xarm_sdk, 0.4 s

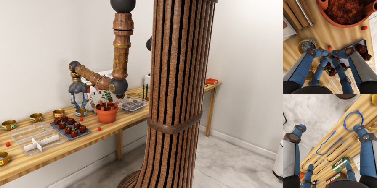R 280 -778 256, 1 0 -100, 100 -7 1, 195, tips 0 -110 179, 109 0 179, 0 109 179, -109 0 179. L 520 252 112, -11 0 -99, -94 -31 11, 27, tips 0 23 179, 23 0 179, 0 -23 179, -23 0 179. Base. Camera -740 989 702, 64 -70 -33, -73 -68 3
right.set_servo_cartesian([280.4, -777.8, 256.4, 179.6, 0.1, 86.2])
right.set_gripper_position(850)
right.move_thumb(0.0, -109.6, 178.9)
right.move_index(109.4, 0.0, 179.0)
right.move_middle(-0.1, 109.4, 179.0)
right.move_ring(-109.4, 0.0, 179.0)
left.set_servo_cartesian([520.2, 252.0, 111.7, 173.8, 2.1, -71.9])
left.set_gripper_position(117)
left.move_thumb(0.0, 23.4, 178.9)
left.move_index(23.0, 0.1, 178.8)
left.move_middle(0.2, -23.1, 178.8)
left.move_ring(-23.1, -0.4, 179.3)
base.move(0.0, 0.0, 0.0)

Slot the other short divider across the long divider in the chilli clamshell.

right.set_servo_cartesian([280.4, -777.6, 256.5, 179.6, 0.0, 86.2])
left.set_servo_cartesian([540.6, 153.2, 99.0, 173.7, 4.7, -54.4])
left.set_gripper_position(118)
left.move_thumb(0.0, 23.5, 178.9)
left.move_index(23.1, 0.1, 178.8)
left.move_ring(-23.3, -0.5, 179.3)
